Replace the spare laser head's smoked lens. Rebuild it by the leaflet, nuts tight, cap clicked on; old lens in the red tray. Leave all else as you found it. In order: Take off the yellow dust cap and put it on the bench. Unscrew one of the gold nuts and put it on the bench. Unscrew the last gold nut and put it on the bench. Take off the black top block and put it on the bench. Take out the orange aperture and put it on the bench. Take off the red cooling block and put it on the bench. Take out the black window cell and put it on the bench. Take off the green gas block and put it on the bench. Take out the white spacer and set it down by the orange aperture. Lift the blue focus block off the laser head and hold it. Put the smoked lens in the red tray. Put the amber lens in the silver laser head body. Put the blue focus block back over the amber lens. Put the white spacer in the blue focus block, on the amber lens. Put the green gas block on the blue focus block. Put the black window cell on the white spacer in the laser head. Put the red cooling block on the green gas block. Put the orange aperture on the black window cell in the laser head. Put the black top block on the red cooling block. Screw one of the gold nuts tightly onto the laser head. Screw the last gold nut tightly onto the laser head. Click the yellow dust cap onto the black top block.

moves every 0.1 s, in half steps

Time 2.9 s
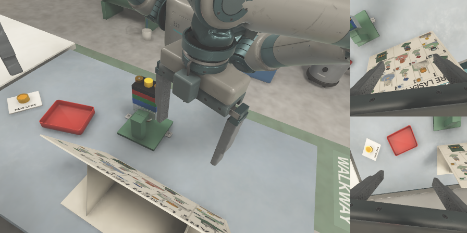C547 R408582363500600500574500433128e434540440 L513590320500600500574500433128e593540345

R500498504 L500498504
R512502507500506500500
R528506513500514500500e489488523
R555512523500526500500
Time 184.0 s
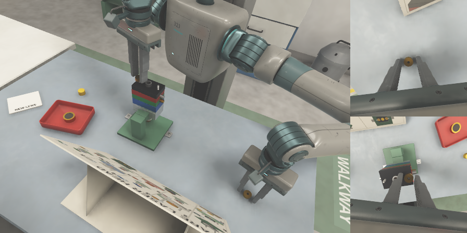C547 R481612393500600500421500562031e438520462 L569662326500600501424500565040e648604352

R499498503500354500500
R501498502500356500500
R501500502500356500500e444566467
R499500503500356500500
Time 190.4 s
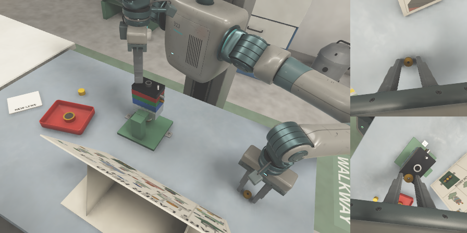C547 R481612393500600500520500402031e417548449 L568662326500600501424500565040e648604352

R501498502500358500500
R499500503502356499500e486560467
R499500503500354500500
R499500503501354502500
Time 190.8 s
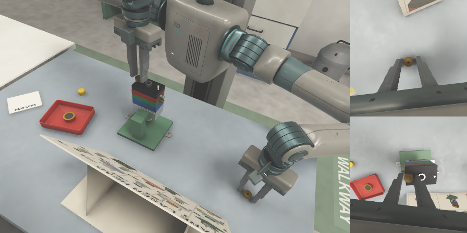C547 R480612393500600500586500449031e414557444 L568662326500600501424500565040e648604352

R502498504500354500500e496556469
R501498502501356502500
R499498503500356500500
R500500504500356500500e502552472
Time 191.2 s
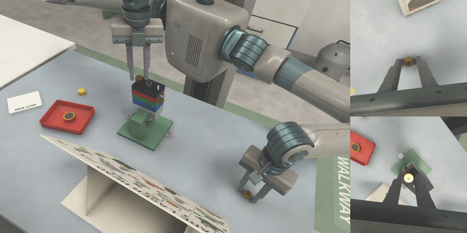C547 R480612392500600500596500529031e413566440 L569662326500600501424500565040e648604352

R500500504500388500500
R500500504498434501469e502508495
R499498503498506501500e503454521
R499498503500572500500e502426537
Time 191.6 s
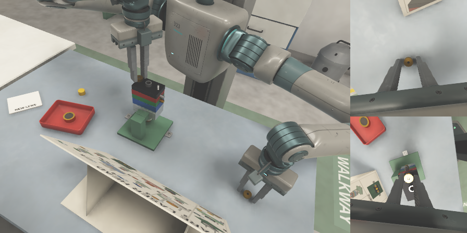C547 R481612393500600500582500557024e413569439 L568662326500600501424500565040e648604352

R499498503500618500500
R499498503500640500500
R499498503500644500500e513440527
R499498503500646500500
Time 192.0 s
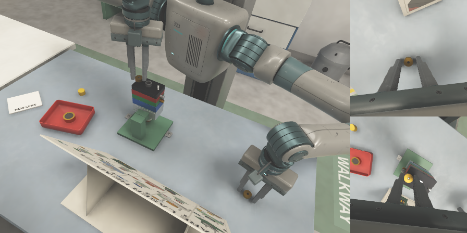C547 R481612393500600500599500484024e414557444 L568662326500600501424500565040e648604352

R499498503500642500500
R499498503500638500500
R499498503500636500500
R499498503500640500500
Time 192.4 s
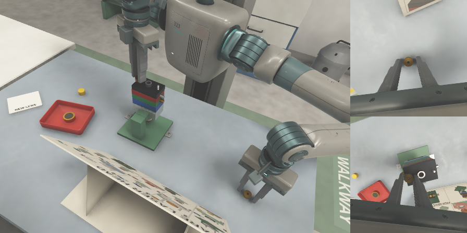C547 R480612393500600500557500418024e416548449 L568662326500600501424500565040e648604352

R501498502500644500500
R501498502500646500500e532442525
R501498502500646500500
R501498502500644500500e542434529
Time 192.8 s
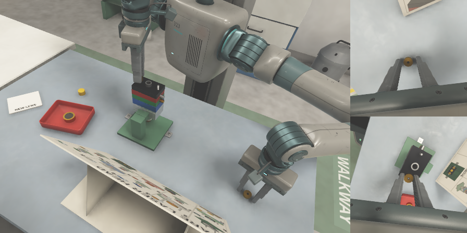C547 R480612393500600500477500403024e421539453 L568662326500600501424500565040e648604352

R501498502500644500500
R501498502500646500500
R501498502500646500500e557438526
R501498502500646500500
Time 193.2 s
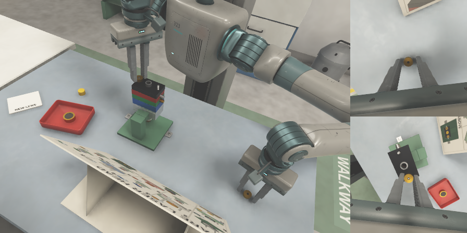C547 R481612393500600500413500452024e428529458 L568662326500600501424500565040e648604352

R501498502500646500500
R501498502500646500500e574440525
R501496502500646500500
R499496503499644503500
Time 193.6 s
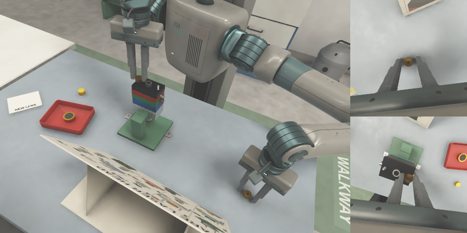C547 R481612393501600500406501533024e440518463 L568662326500600501424500565040e648604352

R499496503499644503500
R499496503499644503500e601452517
R499496503501646502500
R499496503501646502500
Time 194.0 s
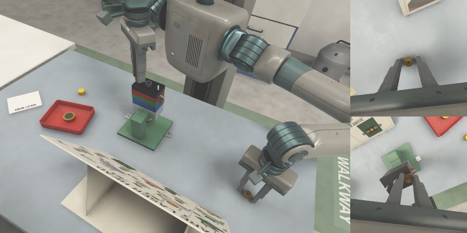C547 R481612393501600500461500592024e454510467 L569662326500600501424500565040e648604352

R499496503501620502500
R499498503499576503500
R499498503501508502510e478510491
R499498503501440502507e398538480
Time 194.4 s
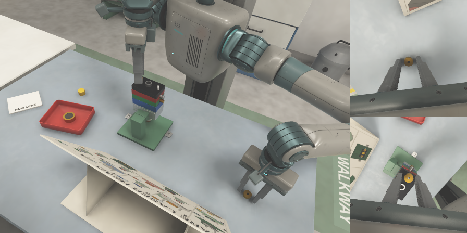C547 R481612393500600500497500600031e465507468 L569662326500600501424499565040e648604352

R499498503500390500500
R496500502500364500500
R499498503500356500500
R502498504500354500500
